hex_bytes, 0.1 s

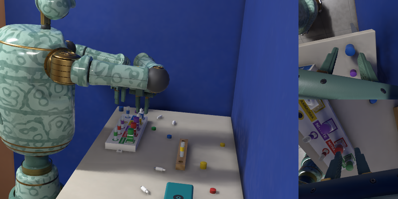R -1 586 1630, 0 100 0, 93 0 -38, 28. L -121 673 2009, -1 100 0, 54 1 84, 44. Base. Camera 731, 2 31 95, 100 -5 0

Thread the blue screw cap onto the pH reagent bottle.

7AF9437BB8067FA905BEC7FD7FB808800800800998800800800
